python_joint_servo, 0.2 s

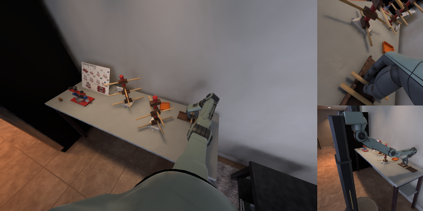R joints 9 53 40 29 -93 -99, 760 -13 48, 8 -14 -99, 1 99 -14, 7, tips 19 39 149, 31 65 151, 8 66 150, -13 49 75. Torso joints 596. Base. Head 23 46. Camera 105 31 798, 64 27 -72, 39 -92 0
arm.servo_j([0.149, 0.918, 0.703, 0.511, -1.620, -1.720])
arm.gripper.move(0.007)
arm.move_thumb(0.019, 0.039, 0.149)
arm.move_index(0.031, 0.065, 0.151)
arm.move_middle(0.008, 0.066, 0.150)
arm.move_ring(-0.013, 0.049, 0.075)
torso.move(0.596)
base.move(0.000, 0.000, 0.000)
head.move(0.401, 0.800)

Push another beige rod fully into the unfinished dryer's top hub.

arm.servo_j([0.105, 0.918, 0.808, 0.502, -1.692, -1.644])
arm.gripper.move(0.000)
arm.move_thumb(0.021, 0.050, 0.146)
arm.move_index(0.029, 0.057, 0.148)
arm.move_middle(0.007, 0.060, 0.147)
arm.move_ring(-0.013, 0.049, 0.072)
